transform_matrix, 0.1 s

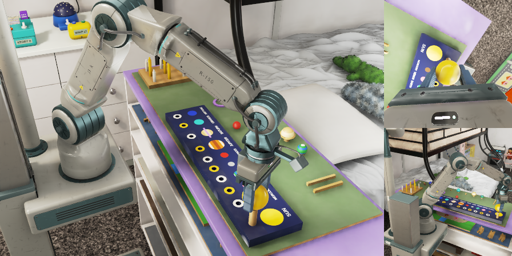R 355 -444 117, 0 1 -100, -88 -48 -1, 55. Base. Camera -49 -999 754, 34 76 -56, 91 -42 -1
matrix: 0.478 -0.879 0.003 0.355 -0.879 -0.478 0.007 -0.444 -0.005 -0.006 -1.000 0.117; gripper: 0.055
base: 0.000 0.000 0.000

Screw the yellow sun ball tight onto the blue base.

matrix: 0.478 -0.879 0.003 0.354 -0.879 -0.477 0.007 -0.443 -0.004 -0.006 -1.000 0.115; gripper: 0.045
